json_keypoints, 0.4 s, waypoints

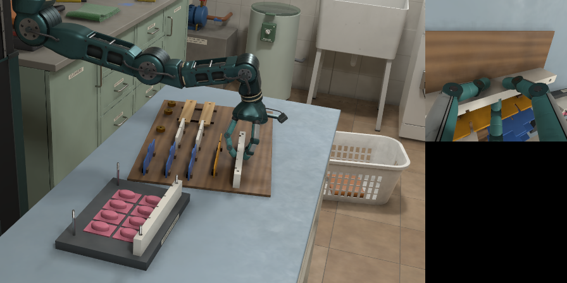R 697 16 42, -1 -41 -91, -34 -86 39, 25, tips 0 -20 153, 18 10 153, -19 11 153. Base. Camera 985 -1464 800, -22 87 -44, 96 28 8
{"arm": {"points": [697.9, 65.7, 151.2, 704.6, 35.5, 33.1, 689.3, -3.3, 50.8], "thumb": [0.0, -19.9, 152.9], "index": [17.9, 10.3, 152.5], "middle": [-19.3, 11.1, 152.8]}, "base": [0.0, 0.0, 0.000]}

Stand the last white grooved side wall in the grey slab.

{"arm": {"points": [698.6, 65.6, 159.4, 701.8, 27.4, 44.9, 692.5, 4.5, 55.4], "thumb": [0.0, -14.0, 149.3], "index": [10.6, 6.1, 148.4], "middle": [-11.2, 6.1, 148.9]}, "base": [0.1, 0.0, -0.001]}
